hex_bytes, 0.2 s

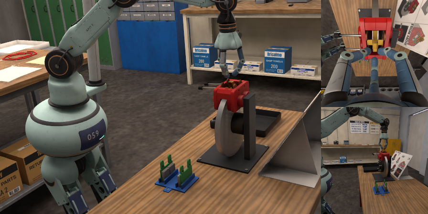R 209 411 1344, 0 100 -1, 44 -1 -90, 19, tips 0 -18 147, 15 9 147, -15 9 146. Base. Camera 749, -3 36 93, 100 10 0

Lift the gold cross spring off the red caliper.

7F5801878800800800D1F800800800800800800800800800800800800
